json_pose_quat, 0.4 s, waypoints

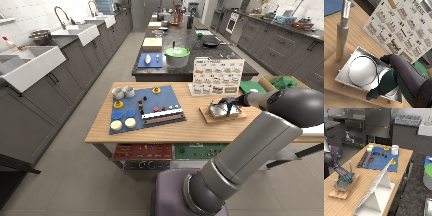R 551 -307 909, 0 0 -100, 100 8 0, 96, tips 15 -14 122, 21 108 123, 4 109 124, -13 111 120, -28 102 103. Base. Head 0 48. Camera 21 152 1511, 67 0 -74, 0 -100 0
{"arm": {"position": [0.551, -0.307, 0.909], "rotation": [0.003, -0.677, -0.736, 0.000], "gripper": 0.096, "thumb": [0.015, -0.014, 0.122], "index": [0.021, 0.108, 0.123], "middle": [0.004, 0.109, 0.124], "ring": [-0.013, 0.111, 0.120], "little": [-0.028, 0.102, 0.103]}, "base": [0.000, 0.000, 0.000], "head": [-0.002, 0.836]}

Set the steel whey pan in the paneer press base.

{"arm": {"position": [0.551, -0.307, 0.902], "rotation": [0.002, -0.680, -0.733, 0.000], "gripper": 0.092, "thumb": [0.013, 0.028, 0.124], "index": [0.021, 0.075, 0.128], "middle": [0.004, 0.089, 0.126], "ring": [-0.012, 0.099, 0.122], "little": [-0.028, 0.103, 0.103]}}
